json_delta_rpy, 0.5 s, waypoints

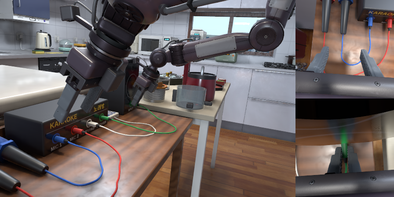R 563 -296 47, 42 -1 -91, -2 -100 0, 10. L 463 202 156, 50 -1 -87, -2 -100 0, 60. Base. Camera 196 529 283, 35 -91 -23, -93 -37 7

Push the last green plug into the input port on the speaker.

{"right": {"position": {"x": -2.3, "y": 0.6, "z": 0.6}, "rotation": {"roll": 0.0, "pitch": 0.1, "yaw": 0.0}, "grip": 0.29}, "left": {"position": {"x": -0.5, "y": 0.3, "z": 0.2}}, "base": {"forward": -0.3, "left": 0.0, "turn_left": 0.0}}
